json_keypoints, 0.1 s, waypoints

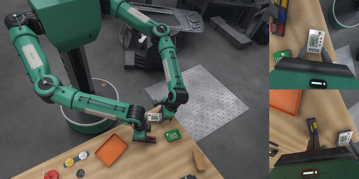R 795 -3 44, 17 19 -97, -74 67 1, 1. L 752 142 20, -16 -21 -97, -79 61 0, 49. Camera 1021 -269 854, -48 39 -79, 60 80 4
{"right": {"points": [775.5, -26.4, 159.8, 803.1, -10.3, 43.7, 787.5, 3.7, 43.8]}, "left": {"points": [771.5, 166.8, 135.7, 725.2, 163.3, 19.8, 779.7, 121.0, 19.9]}}

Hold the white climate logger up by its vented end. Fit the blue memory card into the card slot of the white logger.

{"right": {"points": [775.1, -27.0, 160.2, 802.9, -10.6, 44.1, 788.2, 2.8, 44.2]}, "left": {"points": [772.1, 167.5, 135.0, 729.5, 161.0, 19.1, 776.2, 124.2, 19.3]}}
